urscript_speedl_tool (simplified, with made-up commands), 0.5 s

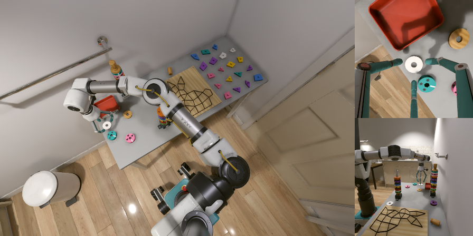R -425 920 317, 0 100 0, 87 0 -50, 63, tips 0 -38 200, 33 19 199, -33 19 199. Camera 1721, 0 93 36, 100 0 0

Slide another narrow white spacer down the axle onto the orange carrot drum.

speedl(in_tool([0.000, 0.002, 0.039, 0.00, 0.00, 0.00]), a=5)
rq_move(162)
set_thumb([0.000, 0.000, 0.000])
set_index([0.000, 0.000, 0.000])
set_middle([0.000, 0.000, 0.000])
